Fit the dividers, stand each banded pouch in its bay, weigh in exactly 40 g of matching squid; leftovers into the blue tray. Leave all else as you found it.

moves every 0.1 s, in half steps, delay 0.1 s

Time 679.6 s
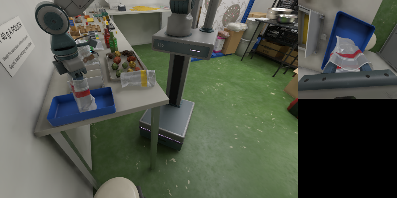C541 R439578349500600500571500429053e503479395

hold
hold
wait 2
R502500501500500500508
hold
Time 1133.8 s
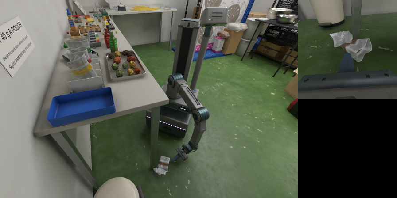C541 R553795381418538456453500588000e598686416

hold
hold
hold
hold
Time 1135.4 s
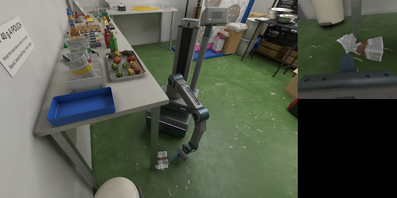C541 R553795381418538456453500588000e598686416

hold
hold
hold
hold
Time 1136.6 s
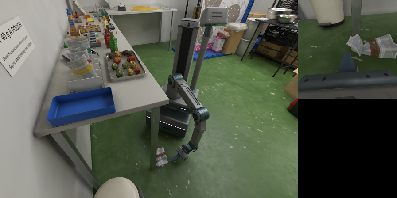C541 R553795381418538456453500588000e598686416

hold
hold
hold
hold
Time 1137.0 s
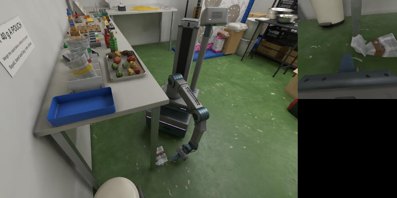C541 R553795381418538456453500588000e598686416

hold
hold
hold
hold
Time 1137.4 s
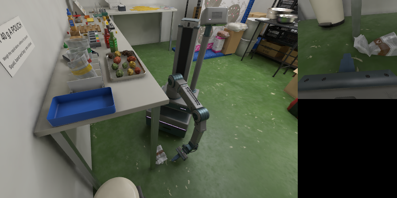C541 R553795381418538456453500588000e598686416

hold
hold
hold
hold
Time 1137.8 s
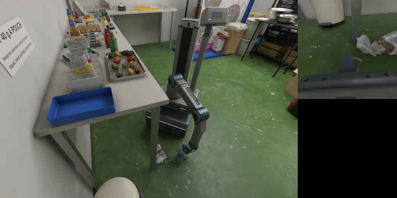C541 R553795381418538456453500588000e598686416

hold
hold
hold
hold
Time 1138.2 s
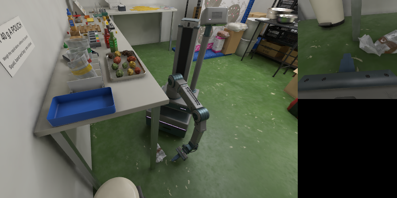C541 R553795381418538456453500588000e598686416

hold
hold
hold
hold
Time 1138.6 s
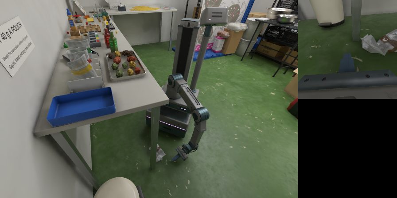C541 R553795381418538456453500588000e598686416

hold
hold
hold
hold
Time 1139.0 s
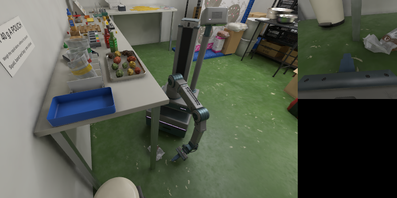C541 R553795381418538456453500588000e598686416

hold
hold
hold
hold
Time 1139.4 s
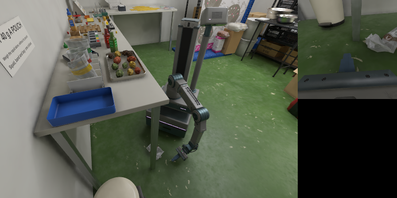C541 R553795381418538456453500588000e598686416

hold
hold
hold
hold
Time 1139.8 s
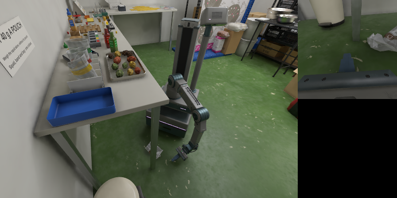C541 R553795381418538456453500588000e598686416

hold
hold
hold
hold
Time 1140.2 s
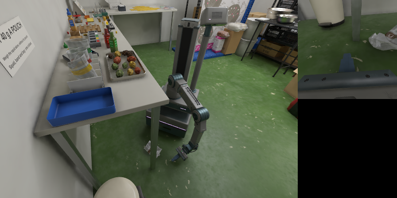C541 R553795381418538456453500588000e598686416

hold
hold
hold
hold
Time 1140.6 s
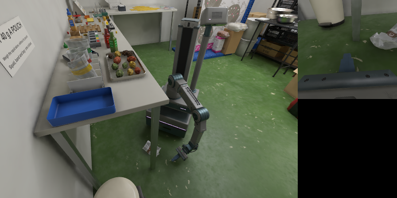C541 R553795381418538456453500588000e598686416

hold
hold
hold
hold
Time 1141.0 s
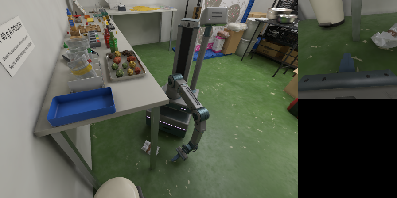C541 R553795381418538456453500588000e598686416

hold
hold
hold
hold
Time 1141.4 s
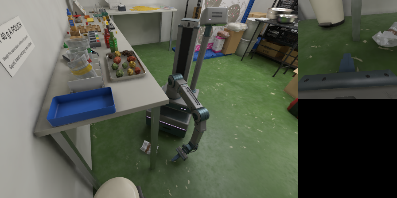C541 R553795381418538456453500588000e598686416

hold
hold
hold
hold
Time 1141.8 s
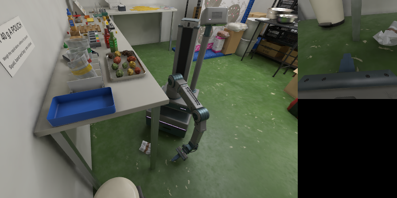C541 R553795381418538456453500588000e598686416

hold
hold
hold
hold
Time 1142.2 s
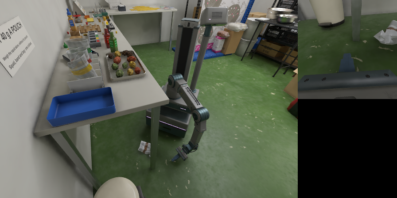C541 R553795381418538456453500588000e598686416

hold
hold
hold
hold
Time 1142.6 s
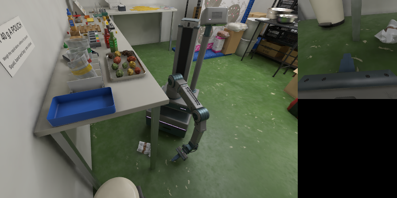C541 R553795381418538456453500588000e598686416

hold
hold
hold
hold
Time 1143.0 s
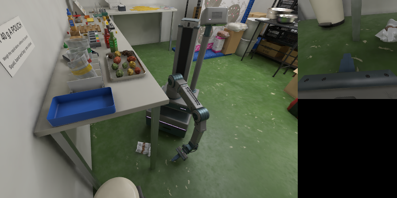C541 R553795381418538456453500588000e598686416

hold
hold
hold
hold
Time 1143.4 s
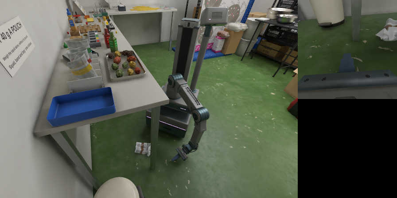C541 R553795381418538456453500588000e598686416

hold
hold
hold
hold
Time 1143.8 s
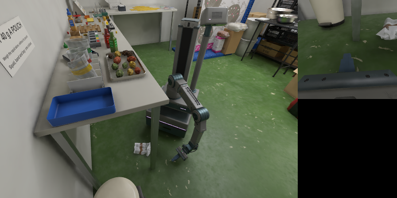C541 R553795381418538456453500588000e598686416

hold
hold
hold
hold
